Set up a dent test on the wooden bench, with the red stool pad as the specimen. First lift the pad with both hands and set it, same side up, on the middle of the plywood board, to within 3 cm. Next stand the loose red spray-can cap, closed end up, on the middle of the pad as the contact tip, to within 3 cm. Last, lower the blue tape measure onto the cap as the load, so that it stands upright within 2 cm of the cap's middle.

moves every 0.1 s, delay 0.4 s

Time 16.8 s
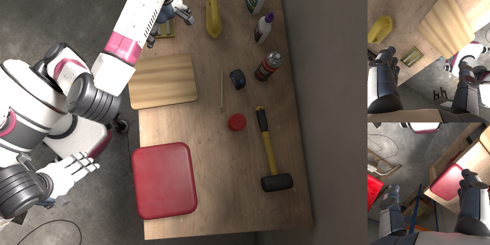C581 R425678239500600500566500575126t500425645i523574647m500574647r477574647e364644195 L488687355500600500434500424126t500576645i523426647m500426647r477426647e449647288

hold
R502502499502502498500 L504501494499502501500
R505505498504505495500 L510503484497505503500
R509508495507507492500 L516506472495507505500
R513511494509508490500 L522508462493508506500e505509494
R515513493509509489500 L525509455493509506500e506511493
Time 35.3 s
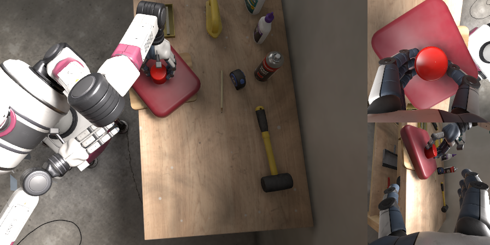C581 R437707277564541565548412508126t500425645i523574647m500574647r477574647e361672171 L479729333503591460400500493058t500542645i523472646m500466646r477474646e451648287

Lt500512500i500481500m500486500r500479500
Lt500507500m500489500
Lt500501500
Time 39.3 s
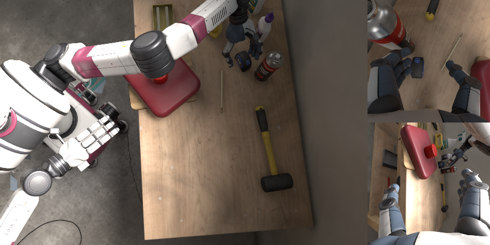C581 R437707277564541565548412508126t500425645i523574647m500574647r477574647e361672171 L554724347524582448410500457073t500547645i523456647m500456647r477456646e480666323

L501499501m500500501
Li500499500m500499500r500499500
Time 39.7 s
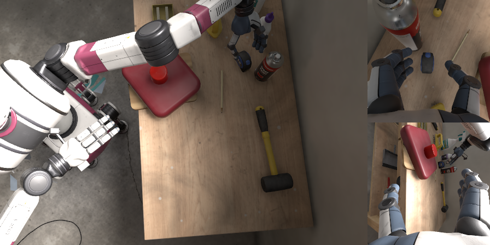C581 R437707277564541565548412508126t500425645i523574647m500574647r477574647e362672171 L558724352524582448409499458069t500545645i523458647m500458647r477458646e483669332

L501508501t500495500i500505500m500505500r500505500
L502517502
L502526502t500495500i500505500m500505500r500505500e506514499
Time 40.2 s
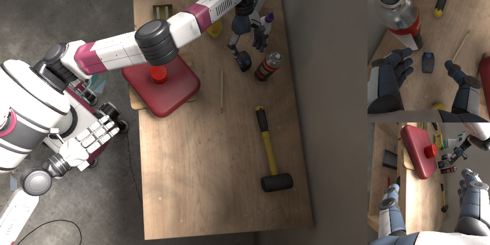C581 R437707277564541565548412508126t500425645i523574647m500574647r477574647e361672171 L558724352524582448410500457069t500544645i523458647m500458647r477458646e483669333

L500525500t500495500i500505500m500505500r500505500e504511498
L500519500t500495500i500505500m500505500r500505500
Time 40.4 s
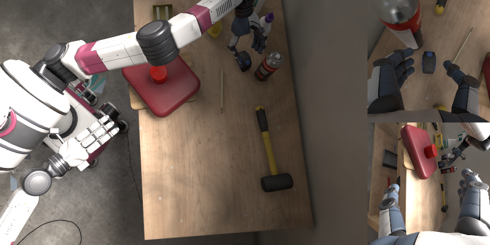C581 R437707277564541565548412508126t500425645i523574647m500574647r477574647e361672171 L559728352524582448410500457062t500541645i523462647m500462647r477462646e483671333

L500512500t500495500i500505500m500505500r500505500
Lt500495500i500505500m500505500r500505500
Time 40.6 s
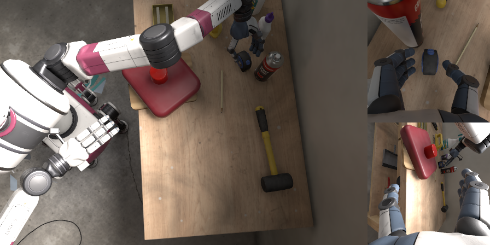C581 R437707277564541565548412508126t500425645i523574647m500574647r477574647e361672171 L559735353524582448410500457057t500539645i523464647m500464647r477464647e485674332

L499501501t500495500i500505500m500505500r500505500
Lt500495500i500505500m500505500r500505500
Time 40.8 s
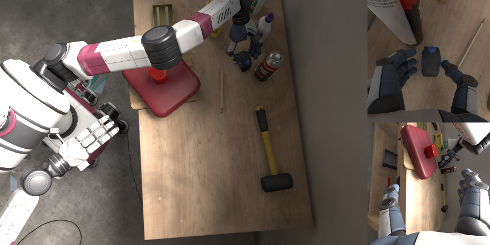C581 R437707277564541565548412508126t500425645i523574647m500574647r477574647e361672171 L559740352524582448410500457052t500536645i523467647m500467647r477467647e485676332

Lt500495500i500505500m500505500r500505500
Lt500495500i500505500m500505500r500505500
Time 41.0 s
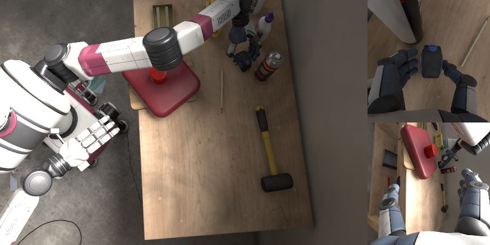C581 R437707277564541565548412508126t500425645i523574647m500574647r477574647e361672171 L559742352524582448410500457046t500533645i523470647m500469647r477470647e486678332

Lt500495500i500505500m500505500r500505500
Lt500500499i500505500m500505500r500505500
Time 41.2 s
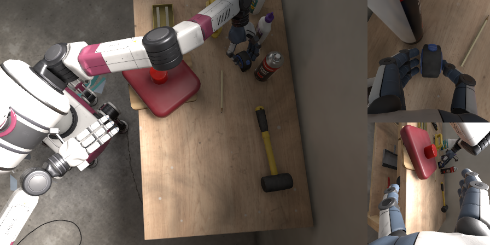C581 R437707277564541565548412508126t500425645i523574647m500574647r477574647e361672171 L559742353524582448410500457041t500531645i523473647m500472647r477472647e486678332

Lt500501500i500505500m500505500r500505500
Li500505500m500506500r500500499
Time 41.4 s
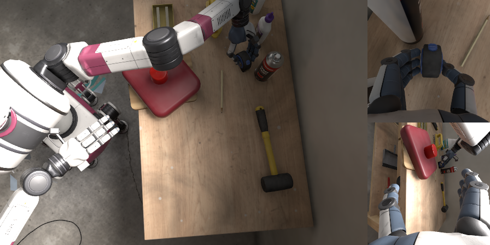C581 R437707277564541565548412508126t500425645i523574647m500574647r477574647e361672171 L559742353524582448410500457036t500528645i523475647m500475647r477475647e486678332

Li500505500m500506500r500499500
Lt500497499i500501499m500501499r500502499
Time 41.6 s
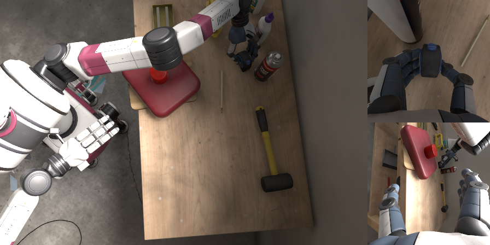C581 R437707277564541565548412508126t500425645i523574647m500574647r477574647e361672171 L559742353524582448410500457031t500526645i523478647m500478647r477478647e486678332

Lt500491497i500502498m500503498r500505499
Lt500486496i500504498m500505498r500507499
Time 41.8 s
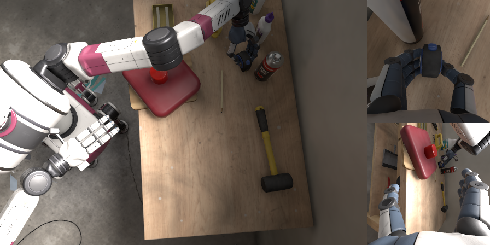C581 R437707277564541565548412508126t500425645i523574647m500574647r477574647e361672171 L559742353524582448410500457030t500528645i523480647m500480647r477480647e486678332

L500497500t500486496i500505499m500506498r500507499
L500490500i500506499
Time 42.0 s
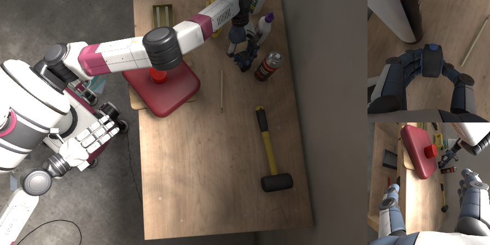C581 R437707277564541565548412508126t500425645i523574647m500574647r477574647e361672171 L559742353524582448410500457029t500529645i523482647m500482647r477479646e486678332

L499480499500501500500i500507498m500507498r500507498
L496469498500502500500
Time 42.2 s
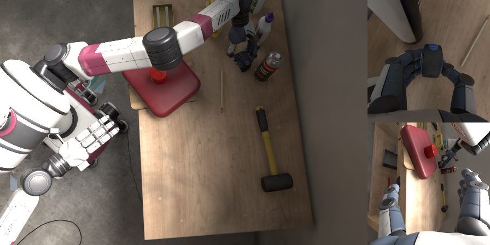C581 R437707277564541565548412508126t500425645i523574647m500574647r477574647e361672171 L559742353524582448410500457029t500528645i523482646m500481647r477481646e486678332

L487461497500503500500e492480493
L476458495500504500500
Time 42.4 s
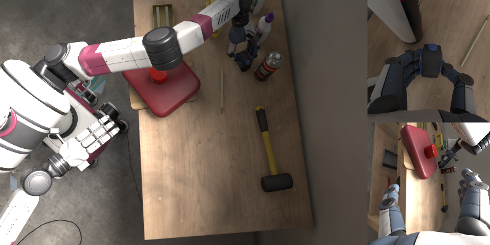C581 R437707277564541565548412508126t500425645i523574647m500574647r477574647e361672171 L559741353524582448410500457028t500526644i523481647m500481647r477481647e486678332

L467458493500504500500
L462460492500505500500
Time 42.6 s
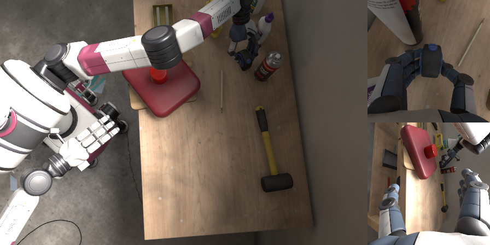C581 R437707277564541565548412508126t500425645i523574647m500574647r477574647e361672171 L559737352524582448409500458028t500526645i523482647m500481647r477481647e485676332

L458465491500505500500
L454470490500505500500e478473474
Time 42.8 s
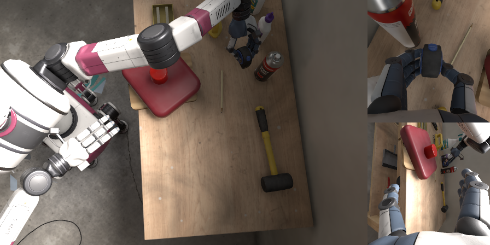C581 R437707278564541565548412508126t500425645i523574647m500574647r477574647e361672171 L556728352523582447408500460028t500526645i523482647m500481647r477481647e484672331

L450478489500505501500e478477473
L447486489500505501500e478480474
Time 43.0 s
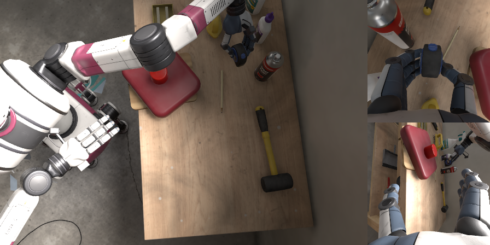C581 R437707277564541565548412508126t500425645i523574647m500574647r477574647e361672171 L548720350522582447407500463028t500526645i523482647m500481647r477481647e480665327

L446494489500505501500e478483475
L445498488500505501500e478486475
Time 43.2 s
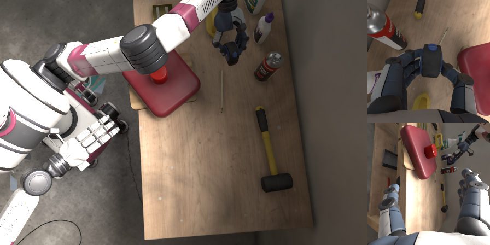C581 R437707277564541565548412508126t500425645i523574647m500574647r477574647e361672171 L540713348520582446406501466028t500526645i523482647m500481647r477481647e476658323

L445501488500505501500e478488476
L445501488500505501500e477488479
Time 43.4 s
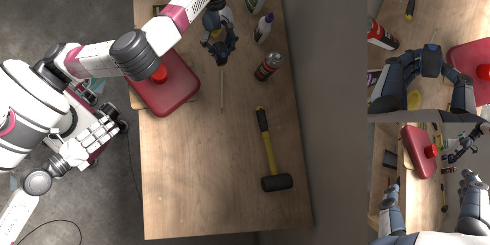C581 R437707277564541565548412508126t500425645i523574647m500574647r477574647e361671171 L529709346519582446405501469027t500526645i523482647m500481647r477481647e471653317

L445501489500505501500e476488480
L446501489500505502500e477489483
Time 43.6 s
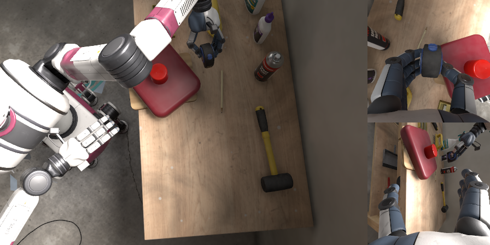C581 R437707277564541565548412508126t500425645i523574647m500574647r477574647e361672171 L518708344517582445404501472027t500526645i523482647m500481647r477481647e466649311

L451501490500505502500e479491485
L460501492500504501500e483494488
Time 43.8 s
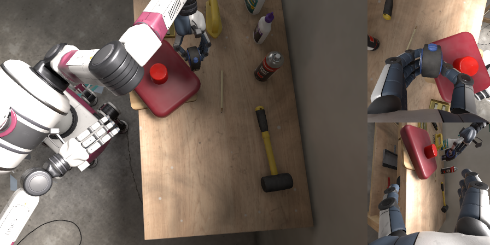C581 R437707277564541565548412508126t500425645i523574647m500574647r477574647e361672171 L507708341516582445403501475028t500526645i523482647m500481647r477481647e461646306

L472501494500503501500e488496493
L483501496
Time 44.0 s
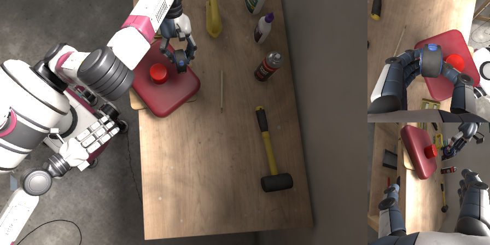C581 R437707277564541565548412508126t500425645i523574647m500574647r477574647e361672171 L495708339514582444403501477027t500526645i523482647m500481647r477481647e456644301

L492500499
L497500500
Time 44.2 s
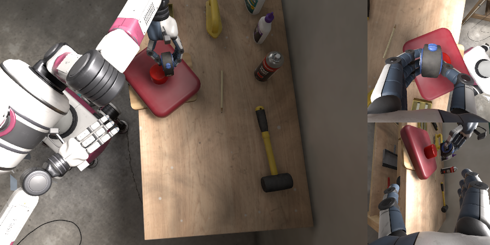C581 R437707278564541565548412508126t500425645i523574647m500574647r477574647e361671171 L486709337512582444402501480027t500526645i523482647m500481647r477481647e452642298

hold
hold
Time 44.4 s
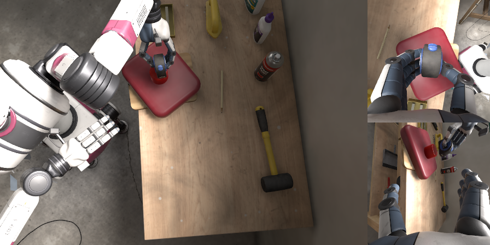C581 R437707277564541565548412508126t500425645i523574647m500574647r477574647e361672171 L481709335511582443402501482027t500526645i523482647m500481647r477481647e449641296

hold
L500507500
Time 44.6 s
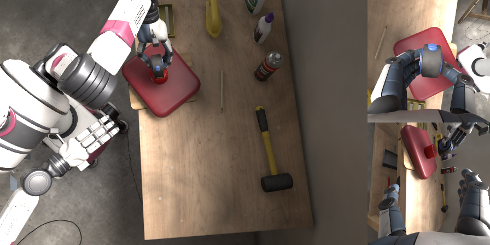C581 R437707277564541565548412508126t500425645i523574647m500574647r477574647e361672171 L479709335510582444402500482027t500526645i523482647m500481647r477481647e448640296

L500513500i500506498r500508497
L500513500
L500509500
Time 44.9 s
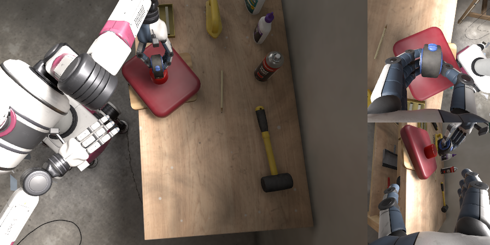C581 R437707277564541565548412508126t500425645i523574647m500574647r477574647e361672171 L479709335510582444402500482027t500526645i523482647m500481647r477481647e448640296

hold
hold
